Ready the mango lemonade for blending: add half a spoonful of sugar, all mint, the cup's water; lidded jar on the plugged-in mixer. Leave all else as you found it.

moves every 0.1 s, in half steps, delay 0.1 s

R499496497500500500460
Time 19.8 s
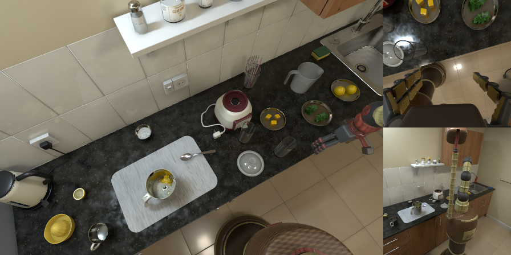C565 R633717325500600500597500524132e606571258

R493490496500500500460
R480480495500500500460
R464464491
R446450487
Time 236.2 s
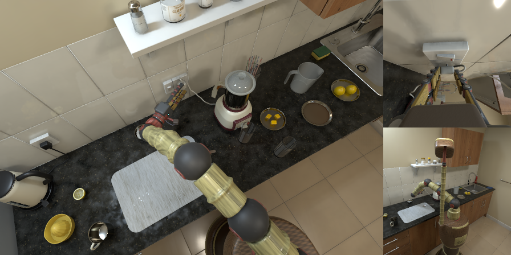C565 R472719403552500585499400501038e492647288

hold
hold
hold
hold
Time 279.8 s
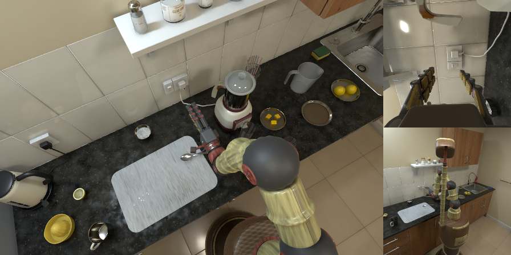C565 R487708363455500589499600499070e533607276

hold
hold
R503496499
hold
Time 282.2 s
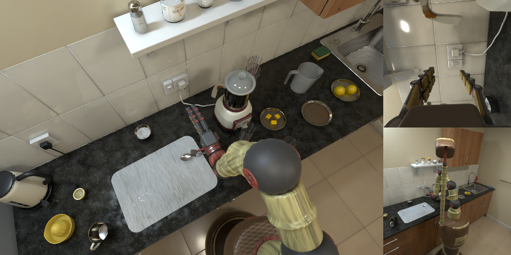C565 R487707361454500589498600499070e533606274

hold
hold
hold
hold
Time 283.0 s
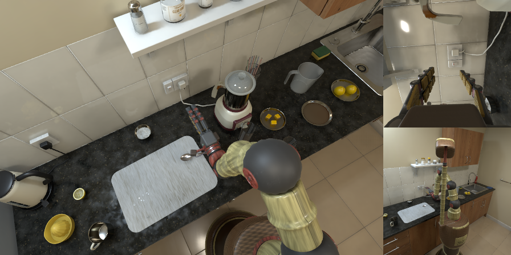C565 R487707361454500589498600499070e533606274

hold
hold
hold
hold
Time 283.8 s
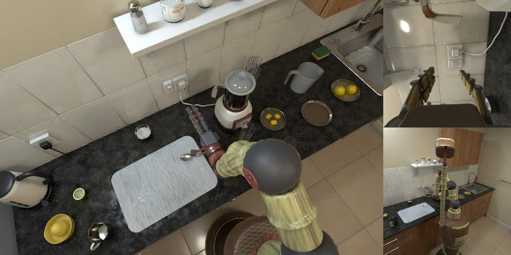C565 R487707361454500589498600499070e533606274

hold
hold
hold
hold
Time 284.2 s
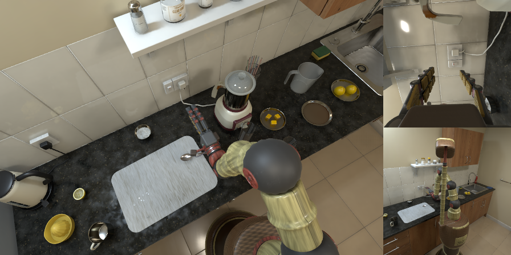C565 R487707361454500589498600499070e533606274

hold
hold
hold
hold
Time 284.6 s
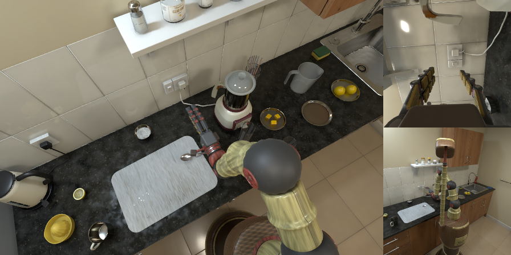C565 R487707361454500589498600499070e533606274

hold
hold
hold
hold
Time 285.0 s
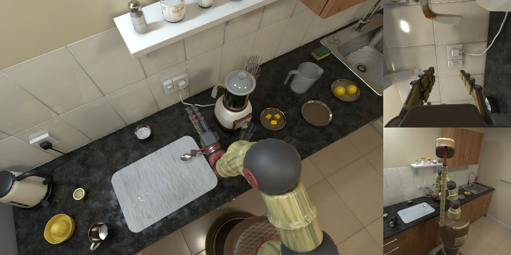C565 R487707361454500589498600499070e533606274

hold
hold
hold
hold
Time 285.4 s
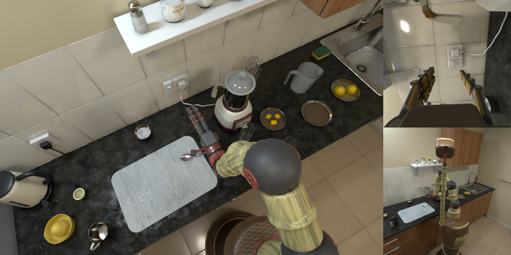C565 R487707361454500589498600499070e533606274

hold
hold
hold
hold
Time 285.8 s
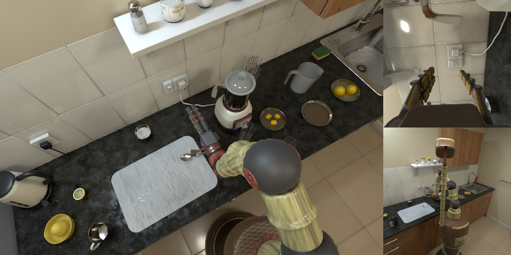C565 R487707361454500589498600499070e533606274

hold
hold
hold
hold
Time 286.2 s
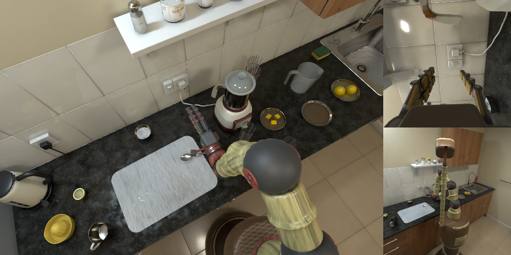C565 R487707361454500589498600499070e533606274

hold
hold
hold
hold
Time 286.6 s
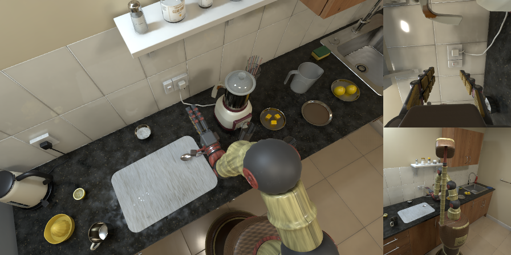C565 R487707361454500589498600499070e533606274

hold
hold
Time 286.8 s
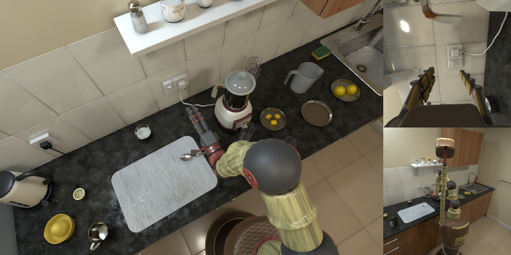C565 R487707361454500589498600499070e533606274

hold
hold
hold
hold
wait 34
done
